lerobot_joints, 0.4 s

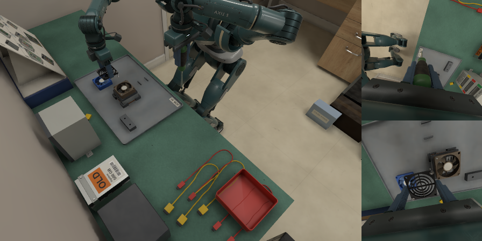R joints 107 10 -100 62 -72 91 -130, 553 -42 121, 1 1 -100, -1 100 1, 69. L joints 150 50 -119 103 129 -101 142, 376 252 269, 1 -2 -100, 100 9 1, 29. Torso joints 248. Base. Camera 769 726 778, -36 -45 -82, -77 64 -1
{"right_j1.pos": 107.5, "right_j2.pos": 9.8, "right_j3.pos": -100.3, "right_j4.pos": 61.7, "right_j5.pos": -71.7, "right_j6.pos": 91.2, "right_j7.pos": -130.0, "right_grip.pos": 63, "left_j1.pos": 149.8, "left_j2.pos": 50.4, "left_j3.pos": -118.9, "left_j4.pos": 102.6, "left_j5.pos": 129.0, "left_j6.pos": -101.3, "left_j7.pos": 142.2, "left_grip.pos": 26, "t1.pos": 248.2, "forward.pos": 0.0, "left.pos": 0.0, "turn_left.pos": 0.0}

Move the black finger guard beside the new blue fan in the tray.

{"right_j1.pos": 105.8, "right_j2.pos": 17.1, "right_j3.pos": -103.7, "right_j4.pos": 64.2, "right_j5.pos": -72.9, "right_j6.pos": 88.1, "right_j7.pos": -135.5, "right_grip.pos": 59, "left_j1.pos": 149.9, "left_j2.pos": 50.3, "left_j3.pos": -118.8, "left_j4.pos": 102.5, "left_j5.pos": 129.1, "left_j6.pos": -101.4, "left_j7.pos": 142.2, "left_grip.pos": 0, "t1.pos": 247.7, "forward.pos": -0.2, "left.pos": 0.0, "turn_left.pos": 0.0}
